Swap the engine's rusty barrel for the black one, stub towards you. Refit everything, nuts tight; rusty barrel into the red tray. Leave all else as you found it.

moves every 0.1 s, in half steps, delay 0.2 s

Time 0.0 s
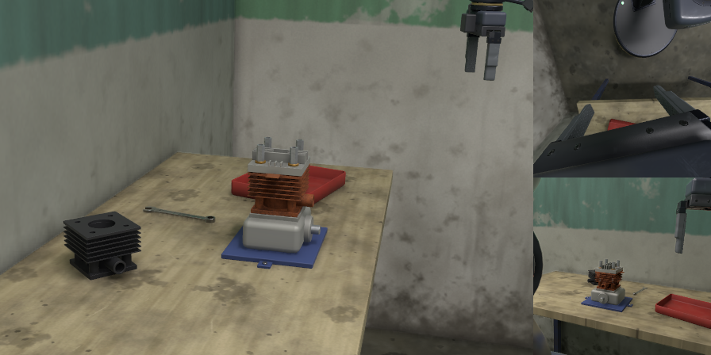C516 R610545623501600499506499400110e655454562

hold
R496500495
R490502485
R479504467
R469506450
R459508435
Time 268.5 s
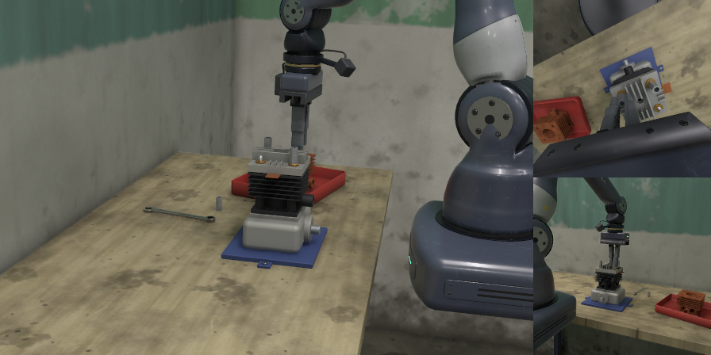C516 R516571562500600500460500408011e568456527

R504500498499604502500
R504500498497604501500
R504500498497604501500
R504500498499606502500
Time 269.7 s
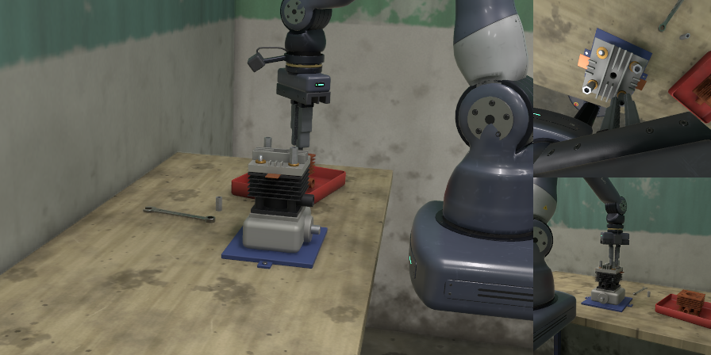C516 R516571562501600500463500593011e568456527

R500498500501596503500
R499498502501566503500
R499498502501532503510
hold
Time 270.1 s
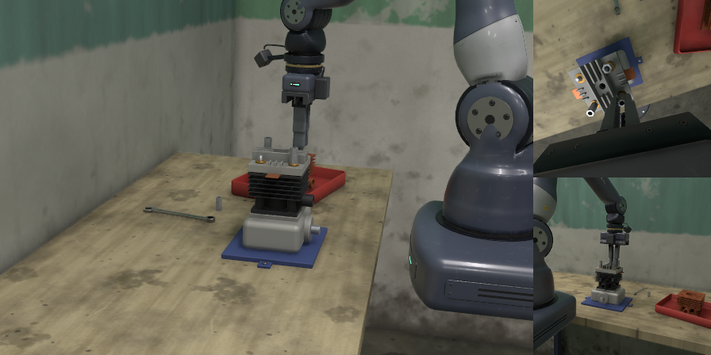C516 R516571562501600500536500593011e568456527

R500500500500502500500
hold
hold
hold
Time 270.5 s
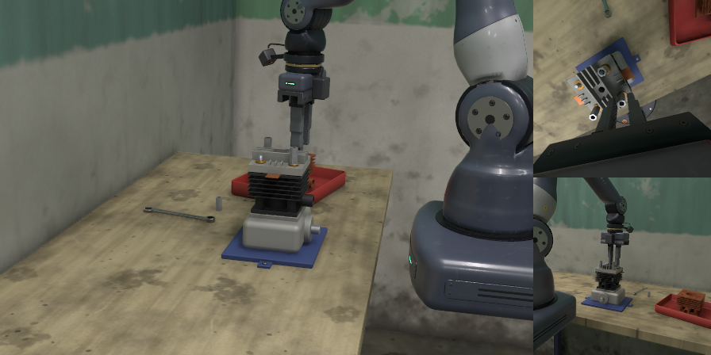C516 R516571562500600500541500591021e568456527

R502498501500454500500
R502498501500410500500
R500500500500394500500
R500500500500394500500
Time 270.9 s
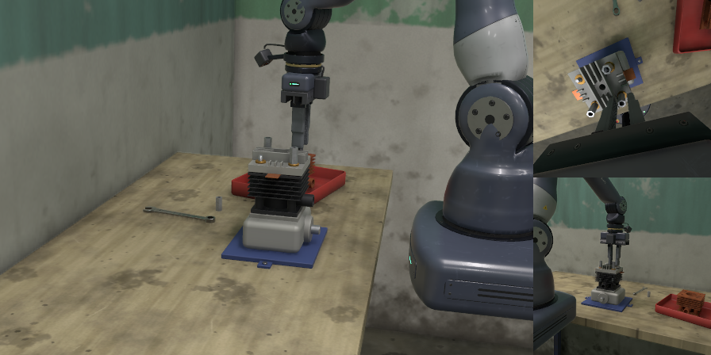C516 R516571562500600500519500598021e568456527

R500500500500394500500
R502500501500392500500
R503500499502392501500
R501498498502392501500
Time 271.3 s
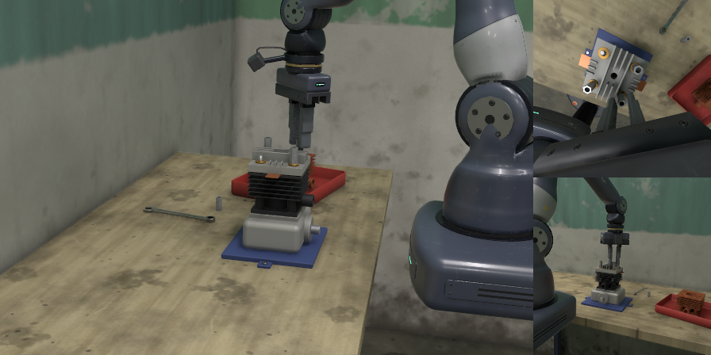C516 R516571562500600500443500582021e568456527

R500498500501394498500
R499500502501394498500
R500500500500396500500
R503498499500394500500
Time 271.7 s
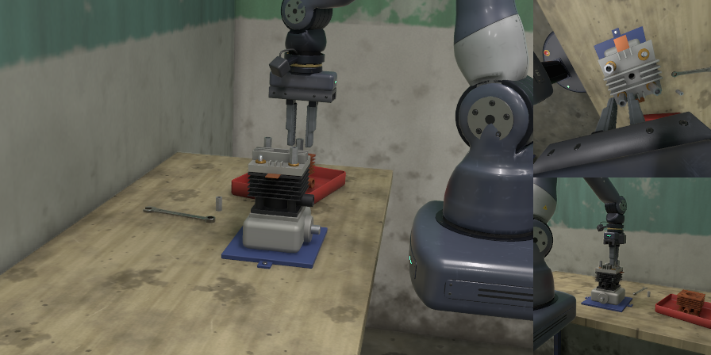C516 R516571562500600500401500515021e568456527

R502498501501394498500
R500500500501392498500
R500500500500394500500
R502500501500394500500
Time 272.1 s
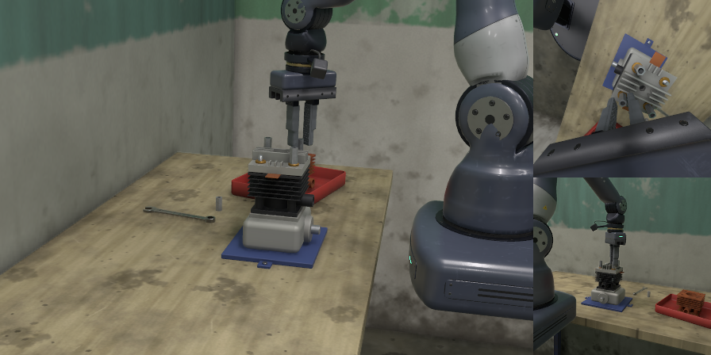C516 R516570562500600500421500439021e568456527

R502500501500394500500
R500500500501394498500
R500498500503394499500
R501498498500394500500
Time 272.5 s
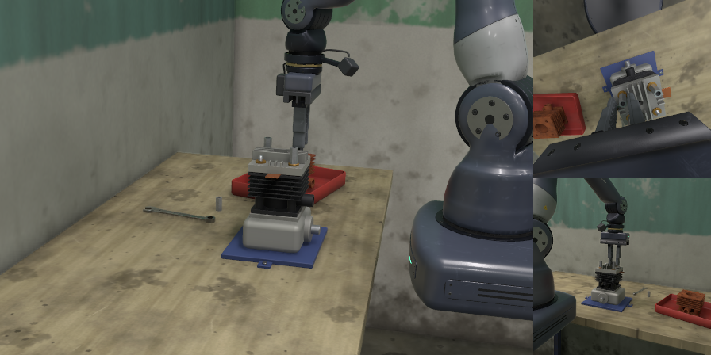C516 R516571562500600500489500401021e568456527

R503500499500392500500
R500500500500392500500
R500500500501394498500
R500500500503394499500
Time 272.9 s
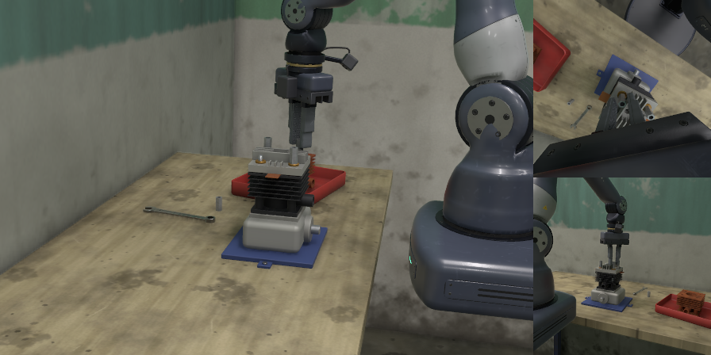C516 R516571562500600500564500423021e568456527

R502498501500394500500
R502498501500402500500
R500500500500438500500
R500500500500476500500
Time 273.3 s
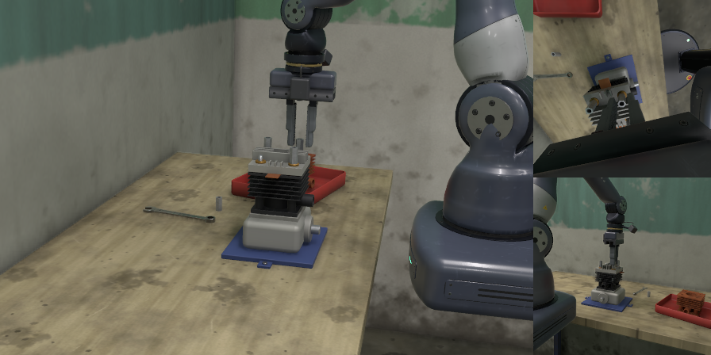C516 R516570562500600500600500492021e568456527

hold
R502500501500502500479
hold
hold
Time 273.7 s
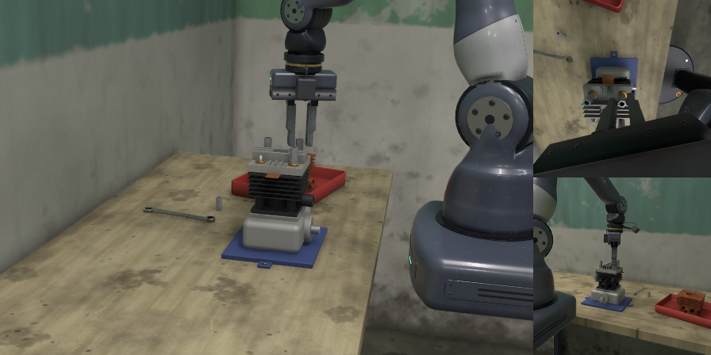C516 R516571562500600500599500511020e568456527

hold
R503498499500506500500
R503498499500544500500
R503500499500584500500
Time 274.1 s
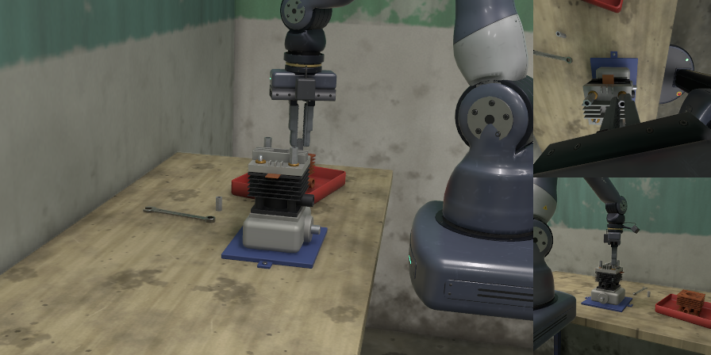C516 R516571562500600500600500509011e568456527

R501500498500602500500
R501498498499604502500
R501498498499606502500
R500500500499606502500
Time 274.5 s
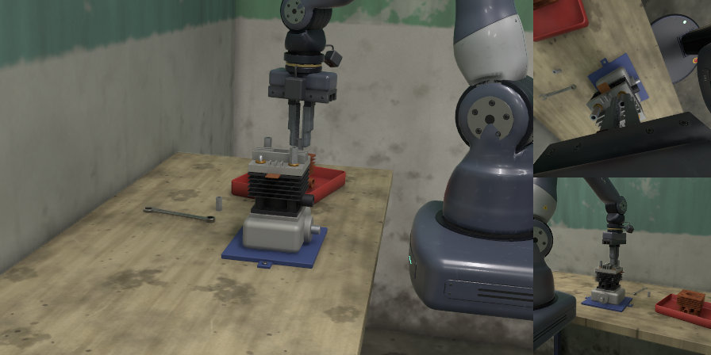C516 R516571562500600500587500450011e568456527

R500500500499604502500
R500500500499606502500
R500500500499606502500
R500500500499604502500
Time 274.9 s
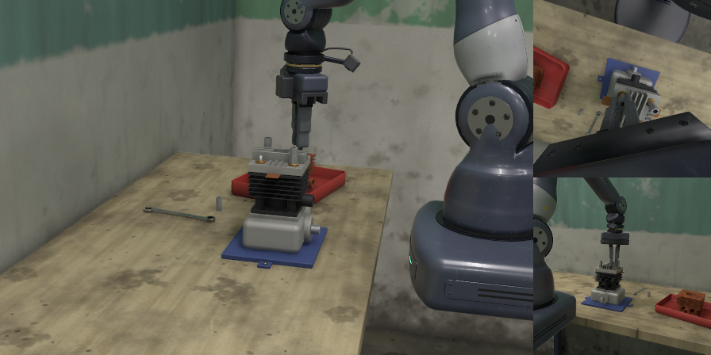C516 R516571562501600500525500403011e568456527

R499500502499606502500
R499498502501604503500
R499498502501606503500
R501500503501606503500
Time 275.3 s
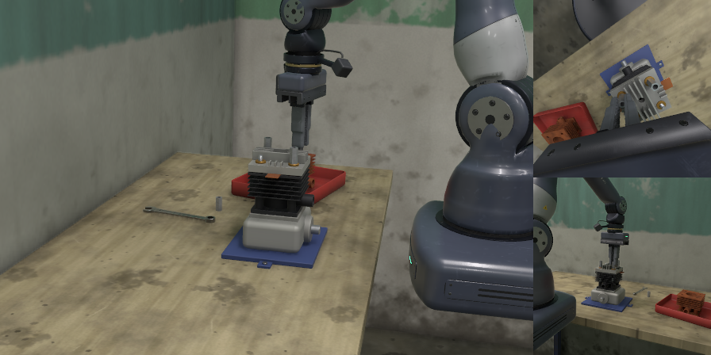C516 R516571562501600500448500414011e568456527

R501500503501604503500
R501500503501606503500
R501500503501606503500
R501500503499604502500
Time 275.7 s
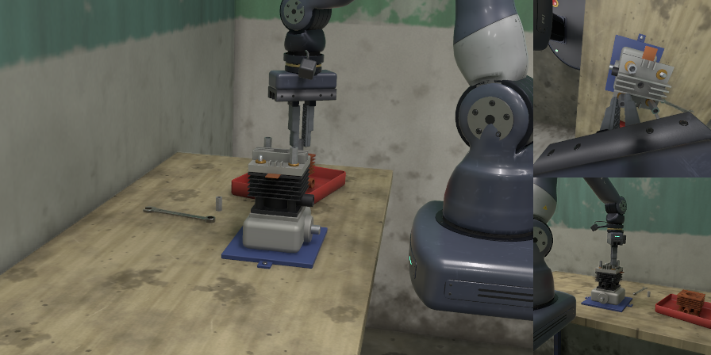C516 R516571562501600500403501477011e568456527

R502498504499604502500
R502498504500606500500
R503498502500606500500
R503498502500606500500
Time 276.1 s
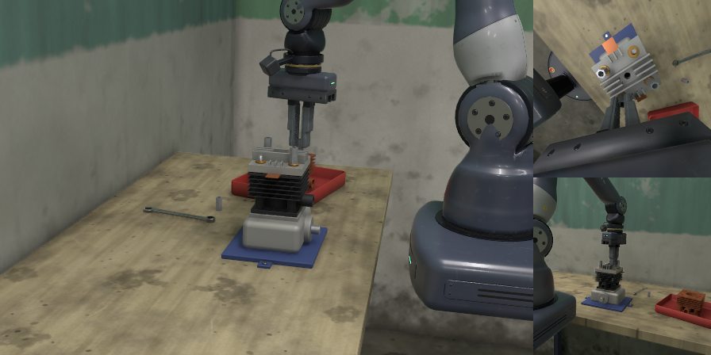C516 R516571562500600500421501562011e568456527

R503500502500604500500
R503500502499606502500
R503500502499606502500
R503500502500598500500
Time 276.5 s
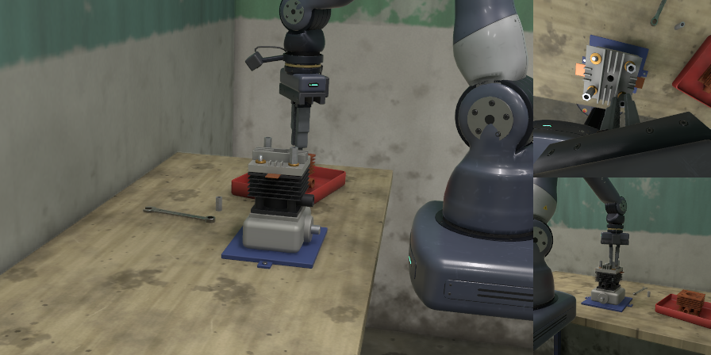C516 R516571562500600500480500598011e568456527

R504500501500566500500
R504498501500532500510
hold
R504498501500502500500
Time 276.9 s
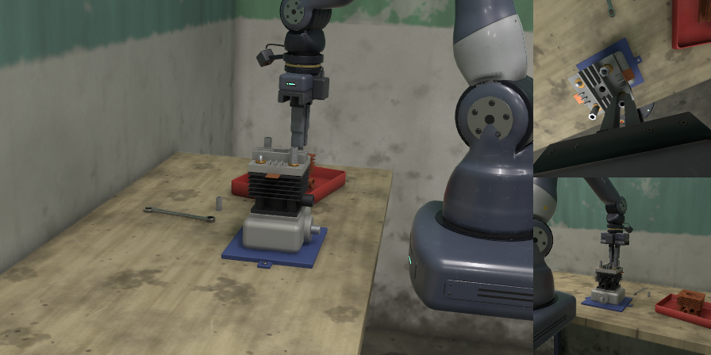C516 R516571562500600500538500592011e568456527

hold
R500500500
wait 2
R500500500500456500500
R500500500500410500500
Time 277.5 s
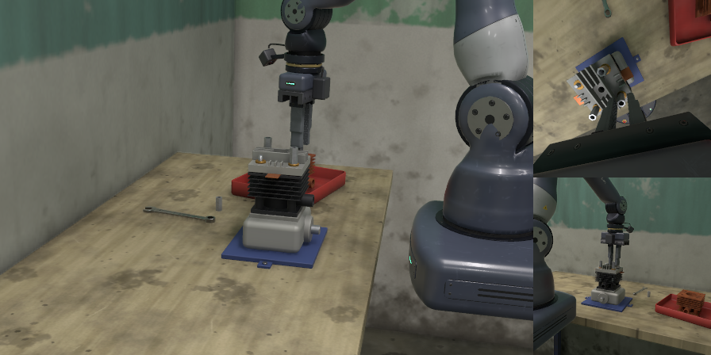C516 R516571562500600500541500591021e568456527

R500500500500394500500
R502500501500394500500
R503500499502394501500
R501498498502392501500
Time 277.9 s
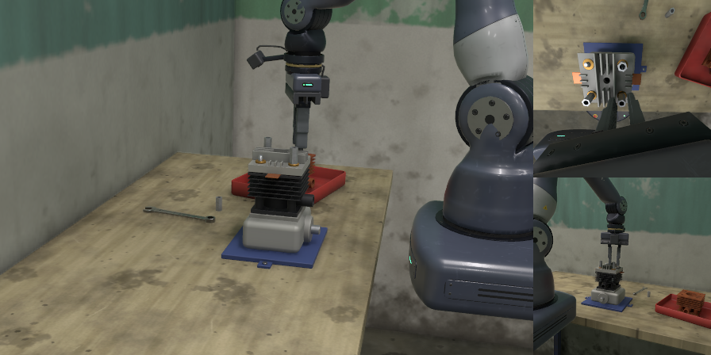C516 R516571562500600500480500598021e568456527

R500498500501392498500
R499500502501394498500
R500500500500394500500
R503500499500394500500
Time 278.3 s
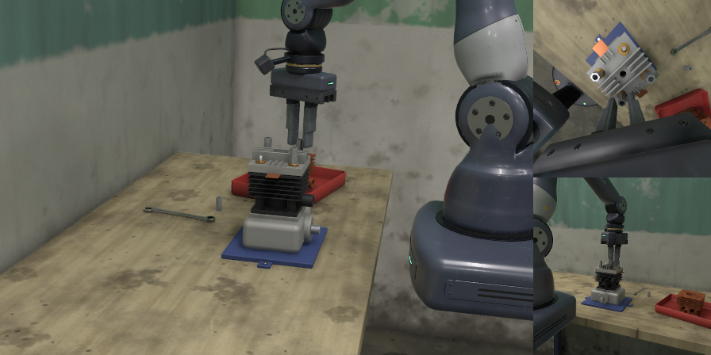C516 R516571562500600500415500553021e568456527

R502500501500394500500
R500500500501392498500
R500498500501394498500
R500498500500394500500
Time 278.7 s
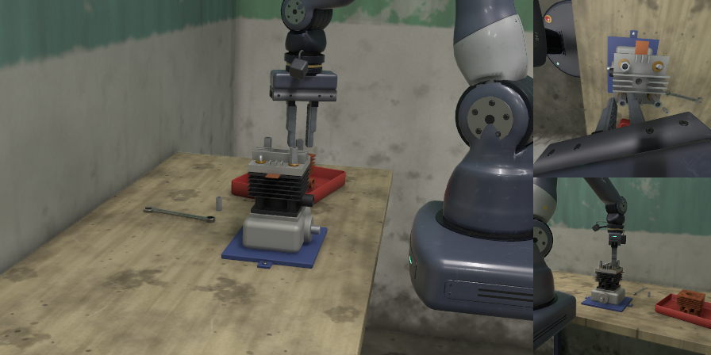C516 R516571562500600500403500475021e568456527

R502500501500394500500
R502500501500392500500
R501500498500394500500
R500500500502394501500
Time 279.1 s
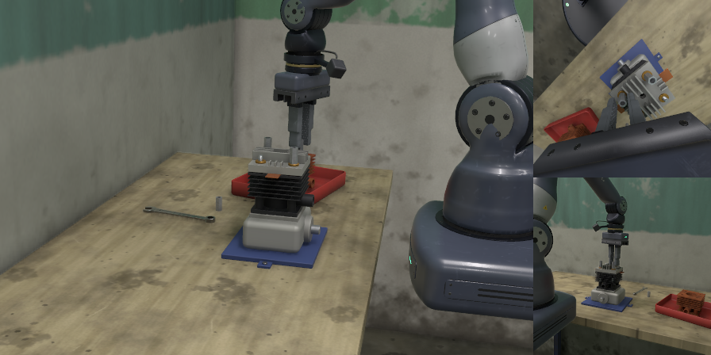C516 R516571562500600500451500413021e568456527

R500500500502394501500
R502498501501392498500
R500498500501394498500
R500500500500394500500
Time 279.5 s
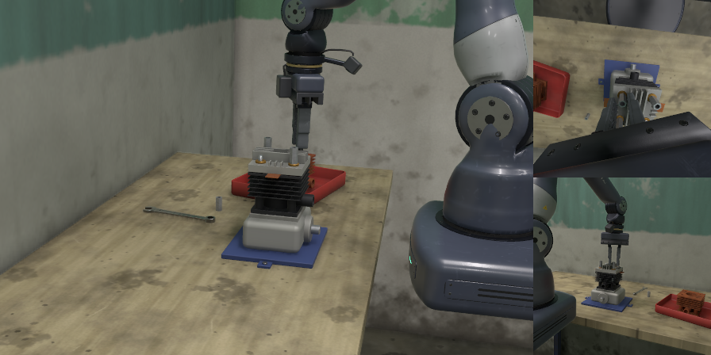C516 R516571562500600500529500404021e568456527

R500500500500394500500
R502500501502394501500
R503500499502394501500
R501500498501402498500
